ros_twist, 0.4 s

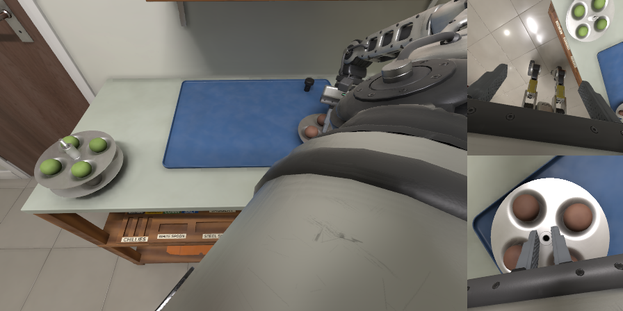R 135 -585 45, -15 45 -88, 95 31 0, 20. L 461 107 433, 0 0 -100, 0 -100 0, 110. Base. Head -51 52. Camera 88 -59 480, 39 -48 -79, -78 -63 0

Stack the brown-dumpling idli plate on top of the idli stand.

right_twist: {linear: {x: 0.067, y: 0.078, z: 0.176}, angular: {x: -0.01, y: 0.00, z: -0.06}}
right_gripper: {position: 0.000}
left_twist: {linear: {x: 0.000, y: 0.000, z: 0.000}, angular: {x: 0.00, y: 0.00, z: 0.00}}
left_gripper: {position: 0.110}
cmd_vel: {linear: {x: 0.000, y: 0.000}, angular: {z: 0.000}}
head: {pan: 0.00, tilt: 0.00}
